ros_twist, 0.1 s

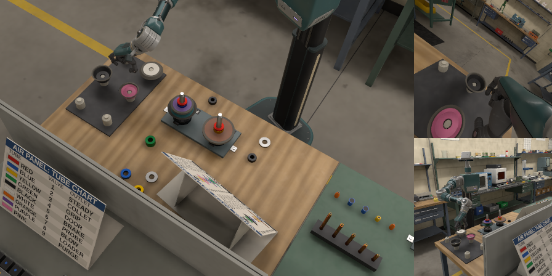R 688 -272 976, 11 5 -99, 43 -90 0, 33, tips 15 13 109, 16 80 110, 6 44 75, -10 40 66, -22 39 60. Base. Camera 1213 899 2506, -34 -40 -85, -80 60 4

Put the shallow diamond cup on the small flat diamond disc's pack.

twist: {linear: {x: 0.060, y: 0.170, z: -0.071}, angular: {x: -0.14, y: 0.25, z: 0.20}}
gripper: {position: 0.034}
thumb: {thumb_x: 0.000, thumb_y: 0.000, thumb_z: 0.000}
index: {index_x: 0.000, index_y: 0.000, index_z: 0.000}
middle: {middle_x: 0.000, middle_y: 0.000, middle_z: 0.000}
ring: {ring_x: 0.000, ring_y: 0.000, ring_z: 0.000}
little: {little_x: 0.000, little_y: 0.000, little_z: 0.000}
cmd_vel: {linear: {x: 0.000, y: 0.000}, angular: {z: 0.00}}
